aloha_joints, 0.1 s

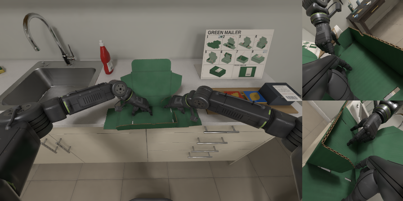R joints 63 48 -80 104 62 -44 -16, 533 -120 933, 29 -11 -95, 36 93 0, 62, tips 13 -11 103, 12 92 103, 6 37 62, -9 34 55, -18 33 50. L joints 68 33 -84 85 99 -54 -47, 512 42 922, 1 -2 -100, -2 100 -2, 58, tips 14 10 103, 13 -84 105, 5 -37 62, -9 -33 55, -18 -32 51. Torso joints 780. Base. Head 0 48. Camera 129 0 1450, 67 0 -74, 0 -100 0
[1.189, 0.577, -1.461, 1.490, 1.726, -0.937, -0.819, 0.72, 0.014, 0.010, 0.103, 0.013, -0.084, 0.105, 0.005, -0.037, 0.062, -0.009, -0.033, 0.055, -0.018, -0.032, 0.051, 1.101, 0.839, -1.397, 1.820, 1.087, -0.775, -0.276, 0.77, 0.013, -0.011, 0.103, 0.012, 0.092, 0.103, 0.006, 0.037, 0.062, -0.009, 0.034, 0.055, -0.018, 0.033, 0.050, 0.780, 0.000, 0.000, 0.000, 0.000, 0.832]

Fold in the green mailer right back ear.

[1.166, 0.571, -1.468, 1.467, 1.722, -0.922, -0.840, 0.53, 0.017, 0.006, 0.103, 0.014, -0.076, 0.107, 0.005, -0.037, 0.062, -0.009, -0.034, 0.055, -0.017, -0.032, 0.051, 1.049, 0.957, -1.312, 1.714, 1.650, -0.730, -0.586, 0.76, 0.013, -0.010, 0.103, 0.012, 0.090, 0.104, 0.006, 0.037, 0.062, -0.008, 0.034, 0.055, -0.018, 0.033, 0.051, 0.779, 0.000, 0.000, 0.000, 0.000, 0.832]
